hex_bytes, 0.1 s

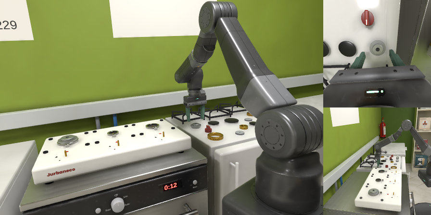R 156 315 1064, 0 100 0, -94 0 -35, 72. Base. Camera 1215, -1 23 97, 100 7 0

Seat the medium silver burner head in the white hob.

80C80583380080080058F800800800
